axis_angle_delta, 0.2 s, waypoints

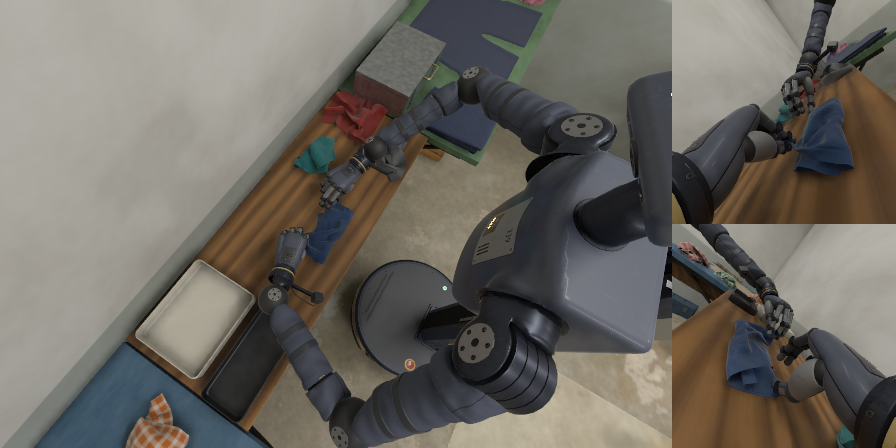R 494 -23 31, 16 59 -79, 20 77 61, 29, tips 15 25 124, 24 69 125, 6 69 125, -10 40 66, -21 39 60. L 499 114 37, 18 -58 -79, -24 75 -61, 0, tips 15 -47 124, 26 -52 126, 4 -46 125, -13 -47 122, -28 -49 110. Base. Camera 311 347 876, 14 -35 -92, -85 -52 7

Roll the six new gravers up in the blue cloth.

right position: 0.0 0.5 -0.2; rotation: 0.75 0.30 0.59 0.7; gripper: 2.9; thumb: 0.0 0.0 0.0; index: 0.0 0.0 0.1; middle: 0.0 0.0 0.0; ring: 0.0 0.0 0.0; little: 0.0 0.0 0.0
left position: 0.0 0.0 0.0; thumb: 0.3 -2.2 -0.9; index: -0.6 1.7 -0.7; middle: 0.1 0.5 -0.3; ring: 0.0 -0.1 0.0; little: 0.0 0.0 0.0
base: 0.0 0.0 0.0
